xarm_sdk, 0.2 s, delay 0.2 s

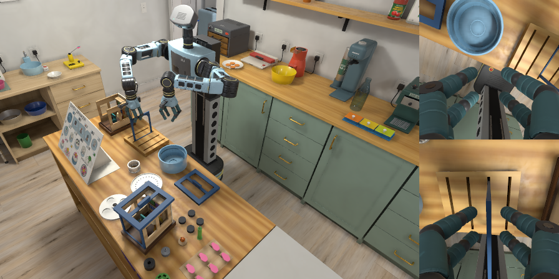R 504 48 187, 0 3 -100, 8 -100 -4, 28, tips 19 -22 131, 19 22 131, -19 22 131, -19 -22 131. L 414 283 279, 0 0 -100, 43 -90 0, 28, tips 19 22 131, 19 -22 131, -19 -22 131, -19 22 131. Base. Camera 1090 1278 1100, -54 -55 -63, -73 68 4
right.set_servo_cartesian([504.3, 47.6, 187.0, -178.0, 0.0, 4.8])
right.set_gripper_position(214)
right.move_thumb(18.9, -22.3, 131.2)
right.move_index(18.6, 22.1, 131.1)
right.move_middle(-18.6, 22.1, 131.2)
right.move_ring(-18.6, -22.2, 130.9)
left.set_servo_cartesian([413.7, 283.2, 279.5, 179.7, -0.1, 25.2])
left.set_gripper_position(215)
left.move_thumb(18.6, 22.4, 131.3)
left.move_index(18.6, -22.1, 131.2)
left.move_middle(-18.6, -21.7, 131.0)
left.move_ring(-18.6, 21.9, 131.4)
base.move(0.0, 0.0, 0.0)

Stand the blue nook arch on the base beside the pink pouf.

right.set_servo_cartesian([503.9, 47.2, 187.4, -178.0, -0.1, 4.8])
right.set_gripper_position(77)
right.move_thumb(18.9, -9.3, 131.2)
right.move_index(18.6, 15.1, 131.1)
right.move_middle(-18.6, 15.1, 131.2)
right.move_ring(-18.6, -16.2, 131.9)
left.set_servo_cartesian([413.6, 283.1, 279.5, 179.7, 0.0, 25.2])
left.set_gripper_position(216)
left.move_thumb(18.6, 21.9, 131.3)
left.move_index(18.6, -22.4, 131.1)
left.move_middle(-18.6, -22.1, 130.9)
left.move_ring(-18.6, 22.7, 130.9)
base.move(0.0, 0.1, 0.0)
